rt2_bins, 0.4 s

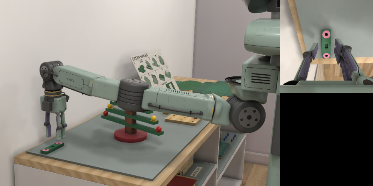R 913 78 69, 0 0 -100, -100 4 0, 45. Base. Camera 26 1264 585, 40 -89 -24, -91 -41 2

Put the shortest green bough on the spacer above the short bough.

0 128 128 109 128 128 130 159 128 128 128
